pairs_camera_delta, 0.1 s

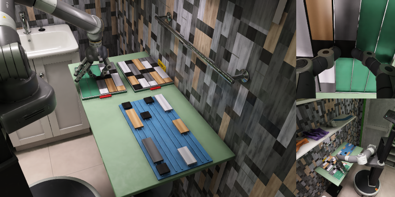R -267 -129 1415, -4 78 62, -94 18 -28, 19, tips 0 -21 175, 30 118 163, 0 21 178, -30 115 165. Base. Camera 818, 3 -79 -62

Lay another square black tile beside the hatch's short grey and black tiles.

position x=+1 y=+0 z=+0 grip=+7 thumb thumb_x=+0 thumb_y=-4 thumb_z=+0 index index_x=+0 index_y=+5 index_z=-4 middle middle_x=+0 middle_y=+2 middle_z=+0 ring ring_x=+0 ring_y=+9 ring_z=-8 | base forward=+0 left=+0 turn_left=+0.0
